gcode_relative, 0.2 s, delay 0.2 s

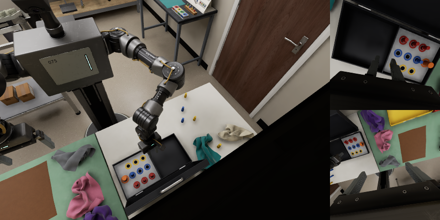R 547 -176 1304, 0 0 -100, 0 -100 0, 110. L 599 213 952, 23 4 -97, 18 -98 0, 31. Base. Camera 880 98 1835, -47 28 -84, 45 89 5

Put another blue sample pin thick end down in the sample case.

T2 G91 G1 X-14.4 Y41.1 Z0.8 A-0.1 B0.7 C2.5 S34.0
